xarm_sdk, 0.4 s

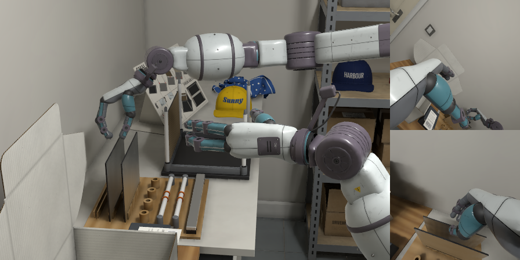R 913 -421 1021, 6 38 -92, 99 -13 1, 21, tips 21 37 153, 34 79 155, 9 79 155. L 634 106 1259, 38 -92 -10, -92 -39 6, 119, tips 21 13 152, 30 -130 154, 6 -130 154. Base. Camera 723 1174 1685, -3 -92 -38, -100 3 -1
right.set_servo_cartesian([913.3, -421.4, 1020.9, 179.2, -22.7, 82.9])
right.set_gripper_position(149)
right.move_thumb(21.4, 37.5, 153.1)
right.move_index(33.8, 78.7, 154.6)
right.move_middle(8.8, 78.7, 154.5)
left.set_servo_cartesian([634.0, 106.4, 1259.0, 149.3, -83.6, -36.7])
left.set_gripper_position(850)
left.move_thumb(21.4, 13.5, 151.9)
left.move_index(29.9, -129.6, 153.6)
left.move_middle(5.8, -130.1, 154.5)
base.move(0.0, 0.0, 0.0)

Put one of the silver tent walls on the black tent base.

right.set_servo_cartesian([919.3, -420.8, 1010.9, 178.6, -22.7, 83.1])
right.move_thumb(21.4, 38.0, 153.2)
left.set_servo_cartesian([633.3, 106.1, 1259.2, 149.4, -83.7, -36.8])
left.move_thumb(21.3, 13.5, 151.9)
base.move(-0.1, 0.0, 0.0)
